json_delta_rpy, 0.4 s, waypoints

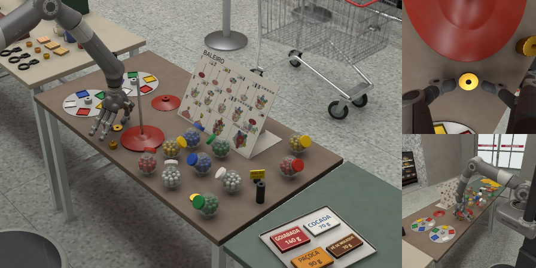R 622 116 17, -5 -2 -100, -86 -50 5, 50, tips 0 -38 160, 30 122 159, 0 35 162, -30 122 159. Base. Camera 165 -2018 1493, 30 76 -58, 93 -38 -1

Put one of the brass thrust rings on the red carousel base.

{"arm": {"position": {"x": 0.2, "y": -1.2, "z": -14.2}, "rotation": {"roll": 0.0, "pitch": -0.1, "yaw": 0.0}, "thumb": {"thumb_x": 0.0, "thumb_y": 0.2, "thumb_z": -0.1}, "index": {"index_x": 0.0, "index_y": 3.3, "index_z": -2.5}, "middle": {"middle_x": 0.0, "middle_y": 0.3, "middle_z": 0.1}, "ring": {"ring_x": 0.0, "ring_y": 3.3, "ring_z": -2.5}}}
